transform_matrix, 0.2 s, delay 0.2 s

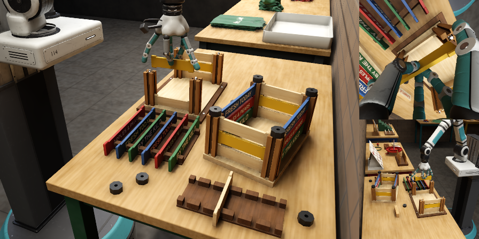R 472 149 197, 0 0 -100, 0 100 0, 4, tips 0 -11 146, 89 -29 145, 6 7 146, -6 7 147, -97 -32 142. Base. Camera 866 -762 558, -32 80 -51, 93 38 0
matrix: -1.000 -0.003 -0.003 0.472 -0.003 1.000 -0.001 0.149 0.003 -0.001 -1.000 0.197; gripper: 0.004; thumb: 0.000 -0.011 0.146; index: 0.089 -0.029 0.145; middle: 0.006 0.007 0.146; ring: -0.006 0.007 0.147; little: -0.097 -0.032 0.142
base: 0.000 0.000 0.000

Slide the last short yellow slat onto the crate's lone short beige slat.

matrix: -1.000 0.006 0.027 0.470 0.006 1.000 -0.009 0.150 -0.027 -0.008 -1.000 0.181; gripper: 0.006; thumb: 0.000 0.012 0.130; middle: -0.004 -0.009 0.133; ring: 0.007 -0.010 0.133; little: -0.099 -0.033 0.140
